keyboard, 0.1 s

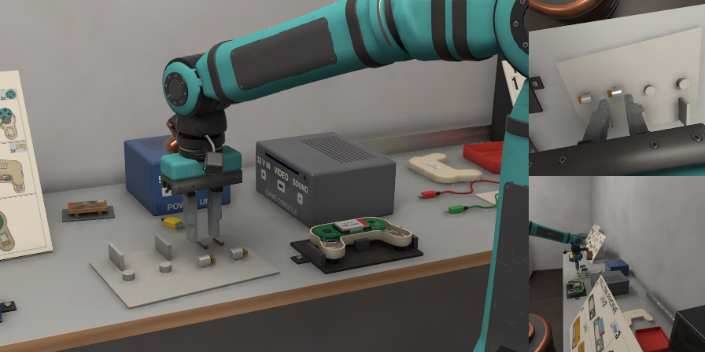R -89 481 1174, 0 100 1, -87 1 -49, 24. Camera 542, 0 32 95, 100 -1 0

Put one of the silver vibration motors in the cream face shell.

> f6 i1
